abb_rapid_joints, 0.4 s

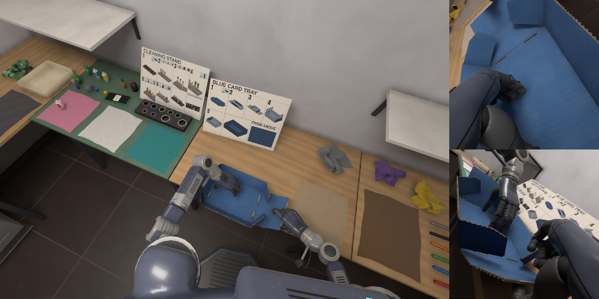R joints -55 -37 40 105 99 -36 -87, 354 -101 69, 34 44 -83, 50 66 56, 29, tips 16 16 107, 16 77 107, 6 43 74, -10 40 66, -21 39 60. L joints 44 32 -59 73 64 -87 -86, 442 143 16, 1 -1 -100, 10 99 -1, 86, tips 15 5 124, 21 -96 126, 5 -95 124, -13 -98 121, -28 -98 106. Torso joints 600. Base. Camera 96 121 1004, 50 7 -86, 22 -98 5
T_ROB_R: MoveAbsJ [-54.7,-37.2,39.8,105.5,99.2,-36.2,-87.0], vmax, fine, tool0;
T_ROB_R: g_MoveTo 28.8;
T_ROB_R: Set_thumb [16.2,16.2,107.0];
T_ROB_R: Set_index [16.2,76.5,107.3];
T_ROB_R: Set_middle [6.1,43.4,74.1];
T_ROB_R: Set_ring [-9.8,40.1,66.2];
T_ROB_R: Set_little [-21.3,39.1,59.9];
T_ROB_L: MoveAbsJ [43.5,31.7,-58.6,72.8,64.1,-86.8,-86.0], vmax, fine, tool0;
T_ROB_L: g_MoveTo 85.7;
T_ROB_L: Set_thumb [15.0,5.0,124.4];
T_ROB_L: Set_index [21.2,-96.4,125.7];
T_ROB_L: Set_middle [4.6,-94.9,124.2];
T_ROB_L: Set_ring [-12.6,-97.8,121.3];
T_ROB_L: Set_little [-27.9,-97.8,105.8];
Set_torso [600.3];
Set_base [0.0,0.0,0.0];

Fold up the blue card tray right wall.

T_ROB_R: MoveAbsJ [-59.6,-35.5,44.2,107.5,98.1,-39.0,-82.8], vmax, fine, tool0;
T_ROB_R: g_MoveTo 27.1;
T_ROB_R: Set_thumb [15.2,18.2,106.0];
T_ROB_R: Set_index [16.1,77.1,107.5];
T_ROB_R: Set_middle [5.9,43.4,74.5];
T_ROB_R: Set_ring [-9.9,40.1,66.4];
T_ROB_R: Set_little [-21.1,39.1,60.2];
T_ROB_L: MoveAbsJ [42.9,31.3,-58.9,70.2,63.6,-85.3,-87.3], vmax, fine, tool0;
T_ROB_L: g_MoveTo 70.6;
T_ROB_L: Set_thumb [15.0,-6.9,125.4];
T_ROB_L: Set_index [21.1,-92.4,126.1];
T_ROB_L: Set_middle [3.6,-93.9,125.2];
T_ROB_L: Set_ring [-12.6,-98.0,121.4];
T_ROB_L: Set_little [-27.9,-98.0,106.1];
Set_torso [598.4];
